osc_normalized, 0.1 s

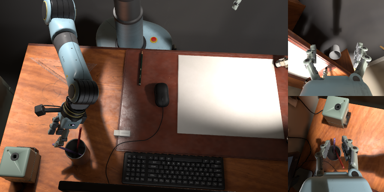R 496 -690 917, -9 -60 -80, -91 38 -18, 36. L 501 241 870, 0 0 -100, 0 100 0, 104. Camera 909 -666 1850, -33 28 -90, 66 75 -1

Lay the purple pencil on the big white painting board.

[0.003, -0.002, -0.004, 0.000, 0.000, 0.000, 0.30, 0.000, 0.000, 0.000, 0.000, 0.000, 0.000, -1.00]
